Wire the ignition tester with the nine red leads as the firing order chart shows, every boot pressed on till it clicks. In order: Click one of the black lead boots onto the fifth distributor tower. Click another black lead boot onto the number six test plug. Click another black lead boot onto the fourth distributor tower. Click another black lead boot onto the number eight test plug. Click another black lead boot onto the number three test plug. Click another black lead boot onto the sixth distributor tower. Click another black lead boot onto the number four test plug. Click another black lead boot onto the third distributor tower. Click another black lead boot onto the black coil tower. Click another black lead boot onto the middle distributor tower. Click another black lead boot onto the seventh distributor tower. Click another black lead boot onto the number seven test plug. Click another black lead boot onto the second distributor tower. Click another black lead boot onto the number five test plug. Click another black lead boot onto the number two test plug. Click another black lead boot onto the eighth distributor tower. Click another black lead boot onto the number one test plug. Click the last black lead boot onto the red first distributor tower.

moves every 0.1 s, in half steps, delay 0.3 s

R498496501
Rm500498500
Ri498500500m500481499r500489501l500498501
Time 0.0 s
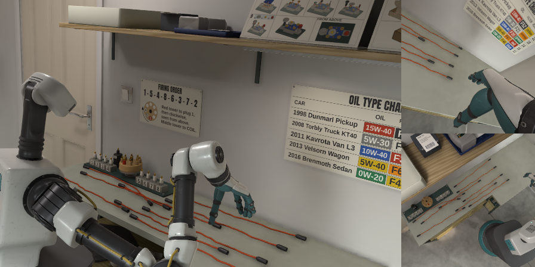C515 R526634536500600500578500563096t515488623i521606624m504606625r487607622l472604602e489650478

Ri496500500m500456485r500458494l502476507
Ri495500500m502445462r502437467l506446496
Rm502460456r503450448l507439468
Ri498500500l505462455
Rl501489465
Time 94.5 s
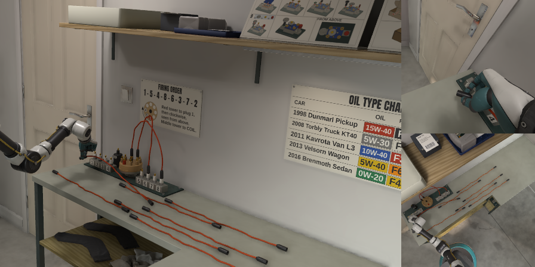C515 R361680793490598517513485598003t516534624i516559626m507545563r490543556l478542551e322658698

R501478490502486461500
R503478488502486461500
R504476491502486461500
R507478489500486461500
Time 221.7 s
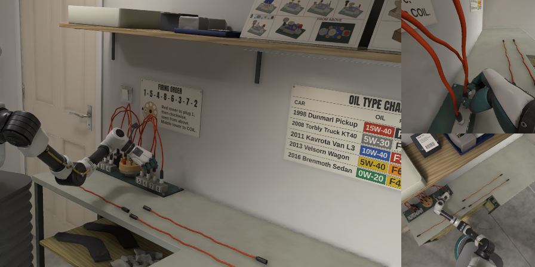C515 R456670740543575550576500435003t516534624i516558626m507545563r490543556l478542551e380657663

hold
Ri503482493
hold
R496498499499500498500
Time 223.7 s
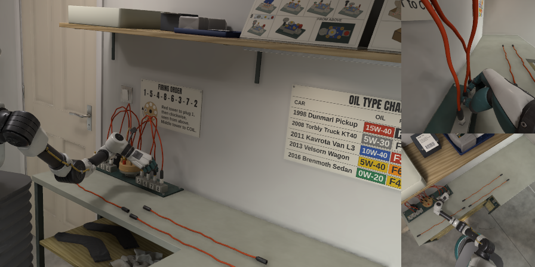C515 R456675741547576544576491435002t516535624i516559626m507545563r490543555l478542551e378655666

R493524502493500494500
R493530502495500495500
R496534501
R496532501496500501500
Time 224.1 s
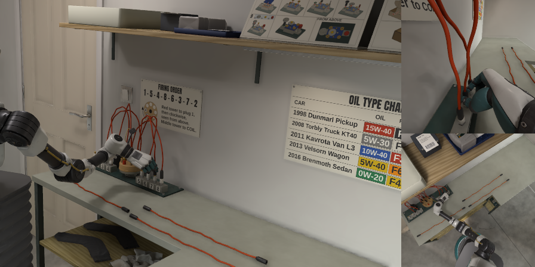C515 R456675741550576542575486435002t517536624i516559626m507545563r490543555l478542551e378654666

R496526501
hold
hold
hold
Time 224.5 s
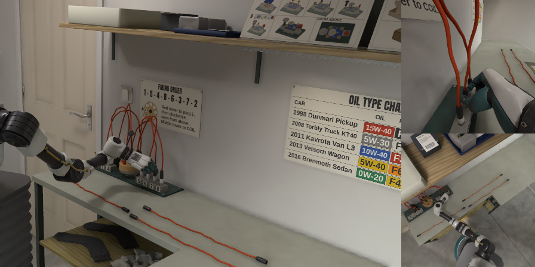C515 R456677741553574541574482435000t519537623i516560626m507545563r490543555l478542551e377654667

R496514501500498506500
R498504500502498509500
R499496498503498511500
R497488497504500509500
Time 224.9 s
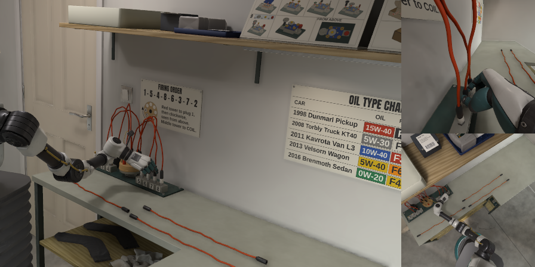C515 R455677741553575541574482436000t519538623i516561626m507545563r490543555l478542551e377654667

R497488497
hold
R494490499502500500500
hold
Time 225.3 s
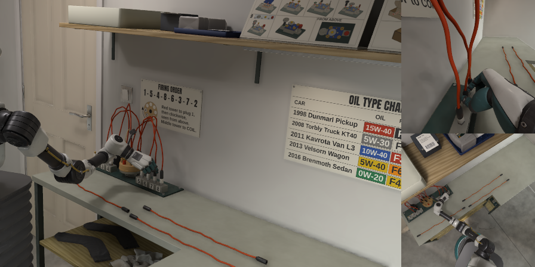C515 R456676741548577542576488436001t518537623i515560626m507545563r490543555l478542551e378655666

hold
R496494499
R499498498t502525489i506470487
Rt501509497i502489497
Rt500499500i500501500
Rt500497500i500503500
Rt500496499i499505499
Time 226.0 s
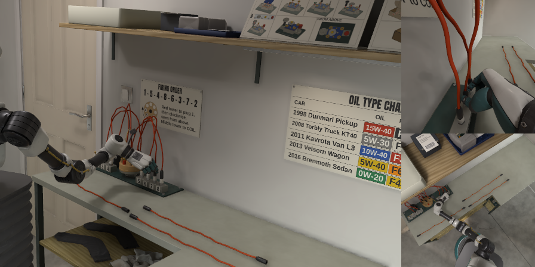C515 R456676741548577543576489436001t517537623i515560626m507545563r490543555l478542551e378655666

R498498500t498492500i499506499m500499505r500498504l501498503
Rt498494501i499504499m500499504r500499503l501497505
Ri500501500m500499507r500498507l500499503
Rm499500504r500499504l500499505
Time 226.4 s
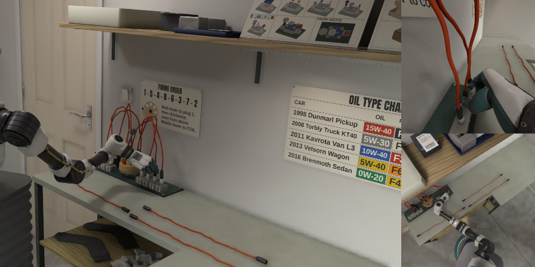C515 R456676741548577543576489436006t517533623i515564626m507545563r490543555l478542551e378655666

R495494495m499501504
R492490492i500499500m500500502r500500502l501499504
R485486486m500500502r500500502
R476480479t499499500i500500499m500500502r500500502
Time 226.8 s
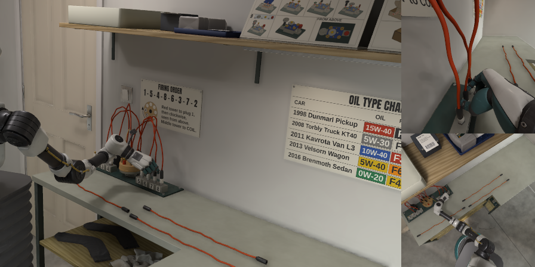C515 R456677741548577543576489436013t516527624i515567626m507544569r490540562l478540555e378655666

R461468465500496500500m500500502r500500502
R452462453500492500500i500501500m500500502
R457466452500480500500
R469478461498468501500m500500501
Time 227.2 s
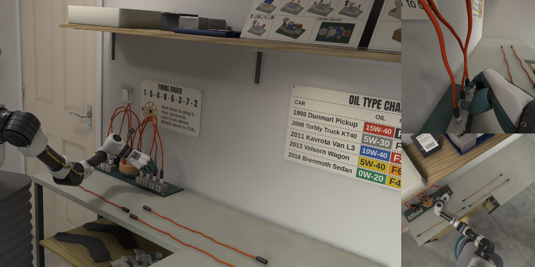C515 R453675739548577543576489436013t515527624i515567626m506544572r490540564l479539559e377657664

R484488467498460501500
R494494467497458503500
R502500468498456501500
R507502471498458501500
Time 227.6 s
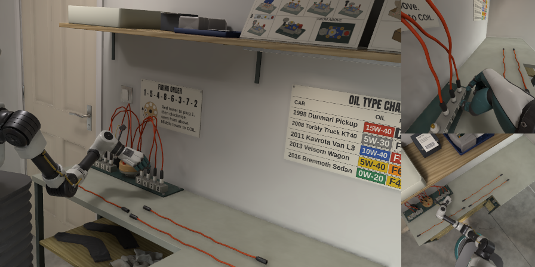C515 R445669731541577549583489446015t515526624i515568626m506544574r490540566l479539559e374666654

R511504474498458501500
R514502477498458501500
R514504477498456501500
R516504477499458504500
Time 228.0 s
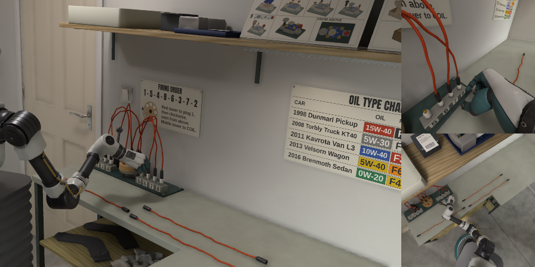C515 R445670725525579557596490473015t515526624i515568626m506544574r490540566l479539559e380672639

R516504479499458504500
R515502481497458503500
R515502481498458501500
R517504482498458501500
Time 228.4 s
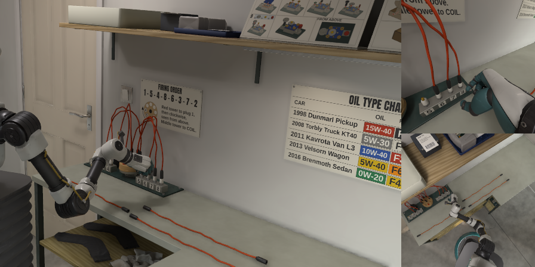C515 R448671721506580560600491501015t515526624i515568626m506544574r490540566l479539559e394671623

R517506484499456504500
R517506484497456503500
R519506484497458503500
R519506482497458503500
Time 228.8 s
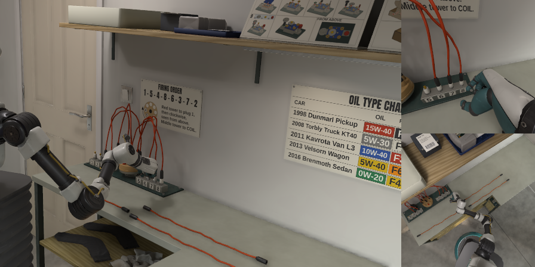C515 R450673717488581558595493530015t515526624i515568626m506544574r490540566l479539559e410660607

R519504482499458504500
R521506483498458501500
R521506483498458501500
R521508483498458501500
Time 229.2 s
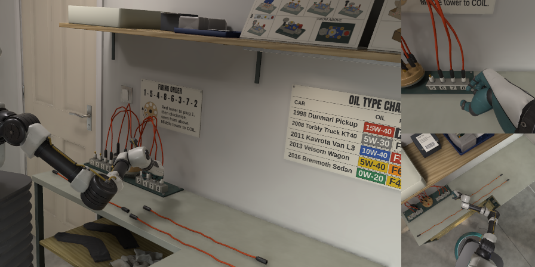C515 R453675714470581550582496556015t515526624i515568626m506544574r490540566l479539559e423645598

R521508481497460503500
R520508480499462504500
R515506483500468502500
R510504486500478500500
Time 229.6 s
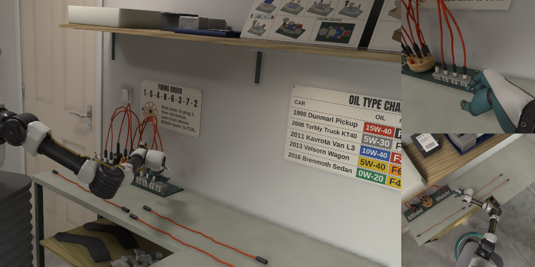C515 R458677710456582538563498578015t515526624i515568626m506544574r490540566l479539559e428636599

hold
R499496496500496500500
hold
hold
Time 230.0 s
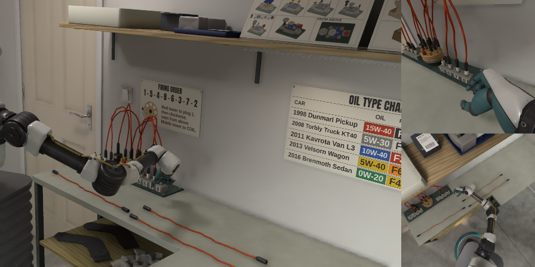C515 R461679707448581527545499589015t515526624i515568626m506544574r490540566l479539559e428636606

hold
hold
hold
R498498500
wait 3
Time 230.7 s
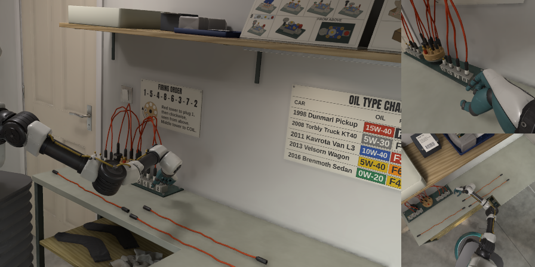C515 R462679706447581526544499590015t515526624i515568626m506544574r490540566l479539559e428636607

B500501499
B504506495
B510516487
B517528478
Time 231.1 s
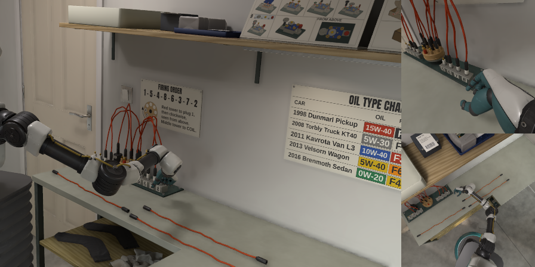C515 R462679706447581526544499590015t515526624i515568626m506544574r490540566l479539559e428637607

B524539470
B529546463
B532551459
B534553457
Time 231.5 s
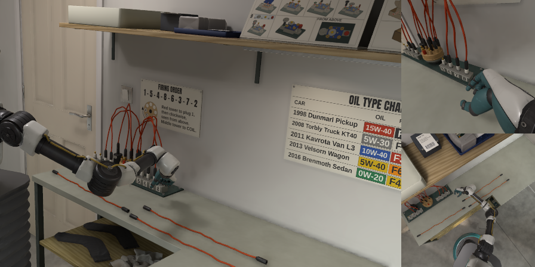C515 R460679705448581529548499588015t515526624i515568626m506544574r490540566l479539559e423637608

B533552458
B531548461
B527543465
B522536471
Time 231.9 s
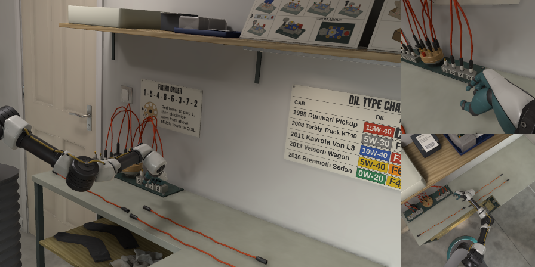C515 R451679706453581535558499581015t515526624i515568626m506544574r490540566l479539559e404637613

B516526479
R497496495 B508513489
hold
hold
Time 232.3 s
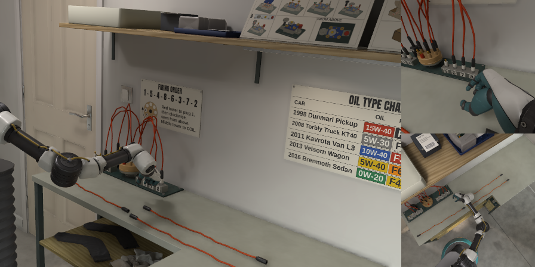C515 R446679707456581539566499575015t515526624i515568626m506544574r490540566l479539559e388637619

hold
hold
hold
hold
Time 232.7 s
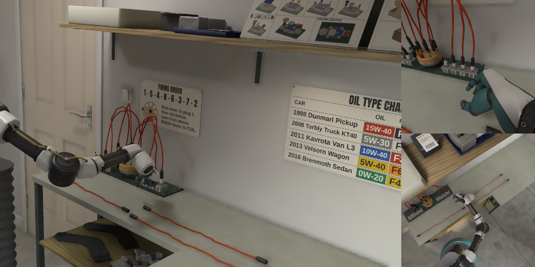C515 R446679705457581540567499574015t515526624i515568626m506544574r490540566l479539559e386636620

hold
hold
hold
hold
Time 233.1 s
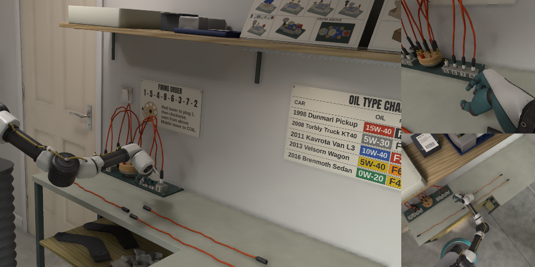C515 R445679707457581540567499574015t515526624i515568626m506544574r490540566l479539559e386637620

hold
R508498492
R525500482
R542502457
R548500432
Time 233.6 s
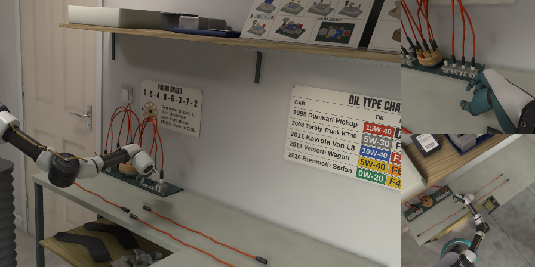C515 R445679706457581540567499574015t515526624i515568626m506544574r490540566l479539559e386637620

R533492403
R509488393
R498506404498502500500
R497528429
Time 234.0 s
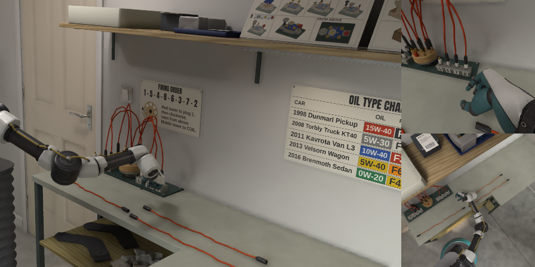C515 R453680699457581540567499574015t515526624i515568626m506544574r490540566l479539559e387635623

R503542466
R506536493
R502522507
hold
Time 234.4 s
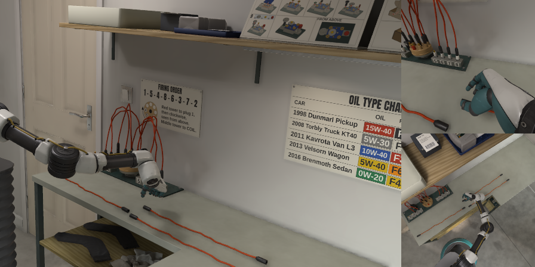C515 R455682680457581540568500574015t515526624i515568626m506544574r490540566l479539559e388626612

hold
hold
hold
hold
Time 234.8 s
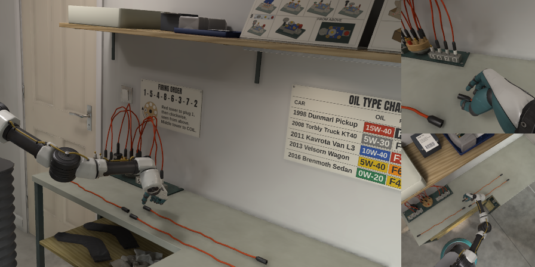C515 R456688680457581540568500574015t515526624i515568626m506544574r490540566l479539559e388630616

R498506508
R499516512
R498526514500498500500
R498528510
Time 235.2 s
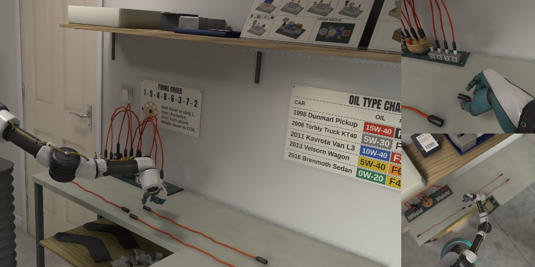C515 R456688680457581540568500574015t515526624i515568626m506544574r490540566l479539559e388630616

R496526507
R495522503
R496516501
R496510499
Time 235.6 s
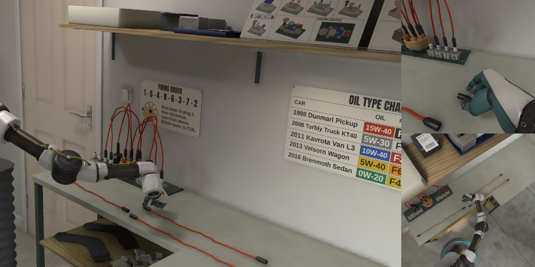C515 R457693682456581539567500574015t515526624i515568626m506544574r490540566l479539559e387635623

hold
R494500499
Ri500499500
Rt499505500i500494500
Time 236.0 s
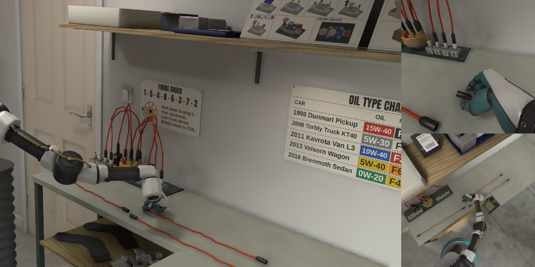C515 R457697682456581539567500574015t516526624i515568626m506544574r490540566l479539559e388637627

hold
R494500500i500493500
Rt499505500i500493500
Ri501493500
Rt499505500i501492499
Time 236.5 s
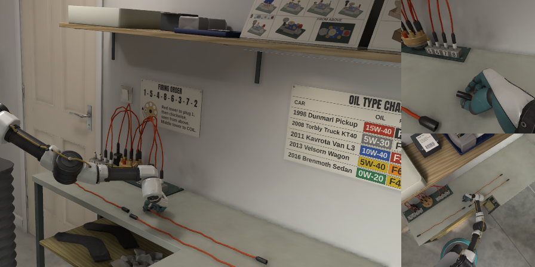C515 R457697682456581539567500574010t516529625i515564626m506544574r490540566l479539559e388637627

Rt500501499
Rt500507498i501491497m500500499
Rt500513495i502485494m500500497r500500497l500500498
Rt501519494i503481493l501500497
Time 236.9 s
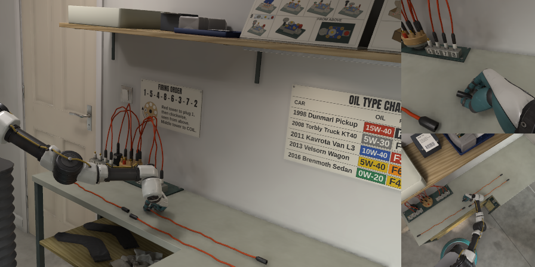C515 R457697682456581539567500574004t516532625i516559627m506544574r490540566l479539559e388637627

R494498499m500500497r500500497
R494492499t500518494i503483493m500500497r500500497l501501497
R494486499m500500497
R494480499t501515495i503485494m500500497r500500497l500500498
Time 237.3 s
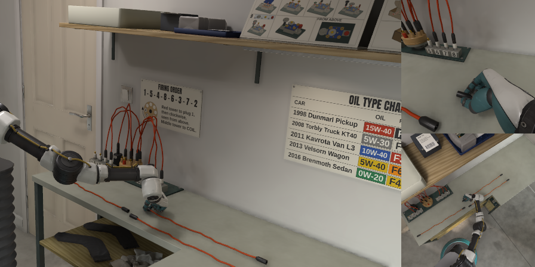C515 R457697682456581539567500574003t516532624i516557626m506544571r490540563l479539557e388637627

R496476501t501510497i502490497m500500497r500500497l500500498
Rt501508498i501492498m500500497l500500498
Rm500500497r500501498l500501498
R494494499i501491497m500500497
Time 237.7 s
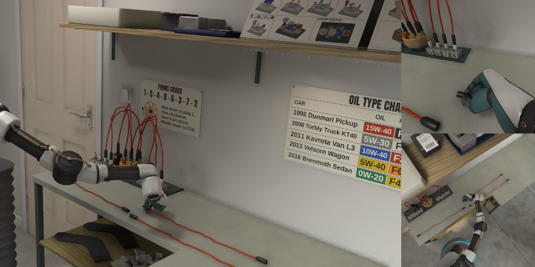C515 R457695682456581539567500574003t515533624i516558626m507544568r490540560l479539554e387636625

Rm500501498l500501499
Rr499501499l500501499
hold
hold
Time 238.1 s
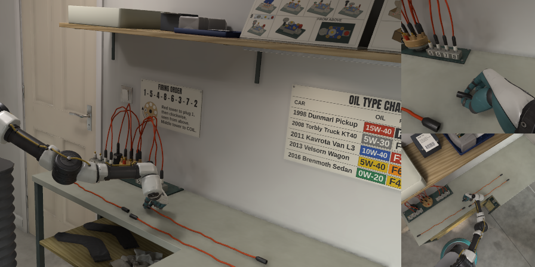C515 R457694682456581539567500574004t515532624i516558626m507544564r490541557l479540552e387636624

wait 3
R494478500t502514496i502488496r500501500
R496460501t503518494i503483494
R501430504i503483493
R507408512t503518494i503482493r500501499
R518400527m500500499
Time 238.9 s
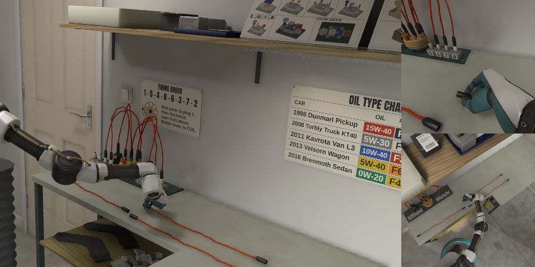C515 R457693682456581539567500574004t515532624i516558626m507545563r490542557l478541551e387635623

R527410538
R529432540
R519456530
R508478517
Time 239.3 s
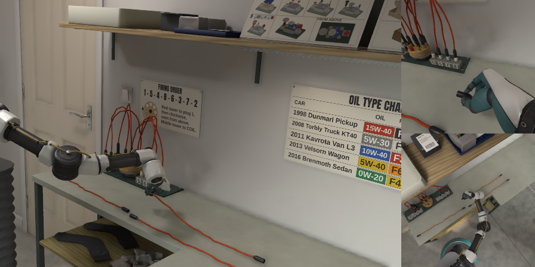C515 R459678685457581539567500574004t516533624i516558626m507545563r490543556l478541551e389629620

hold
hold
hold
hold
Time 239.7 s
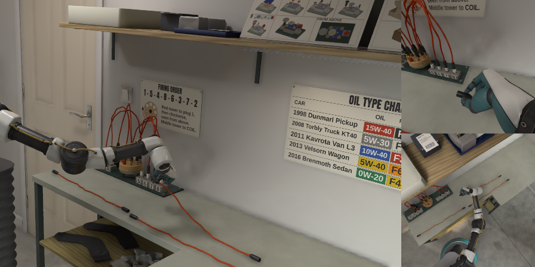C515 R464668691456581539567500574004t516533624i516558626m507545563r490543556l478541551e392628631

B500500501
R494496499 B501500511
B503499528
B505498543
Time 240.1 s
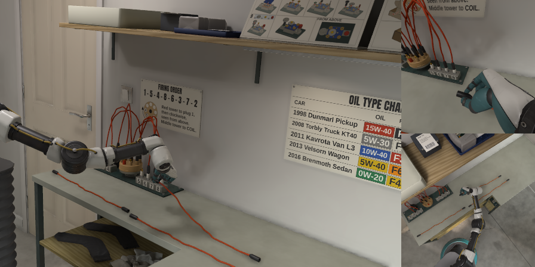C515 R464668691456581539567500574004t516533624i516558626m507545563r490543556l478541551e392628632

B505498547
B504499538
B503500520
hold
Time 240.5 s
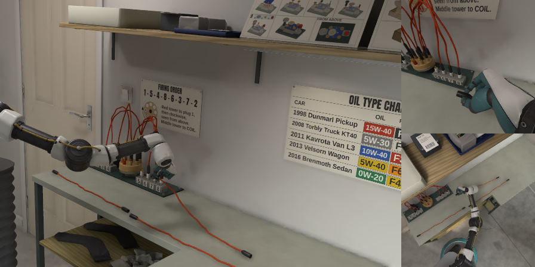C515 R462668705454581536561500579004t516533624i516558626m507545563r490543556l478541551e395628641

hold
hold
hold
hold
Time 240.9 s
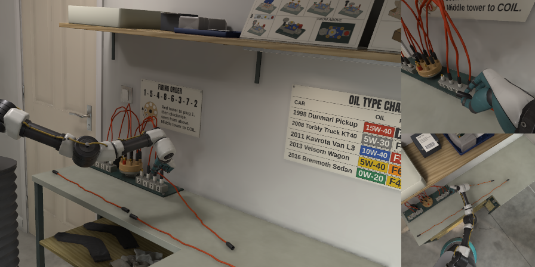C515 R459669721451581532555500583004t516533624i516558626m507545563r490543556l478541551e397628651

hold
hold
hold
R482492506499498496500
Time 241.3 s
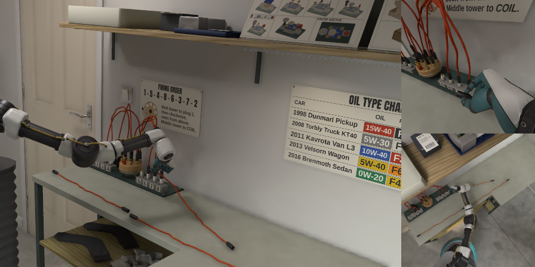C515 R459669720451581533556500583004t516533624i516558626m507545563r490543556l478541551e396628651

R469490517499496489500
R449486530499490479500
R436484539499486471500
R429484544498484467500
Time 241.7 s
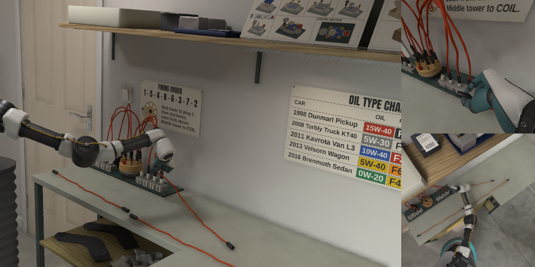C515 R459668721452581532555500583004t516533624i516558626m507545563r490543556l478541551e396629650

R431484542497484464500
R436484541497482462500
R439486538499482463500
R444488535499482465500
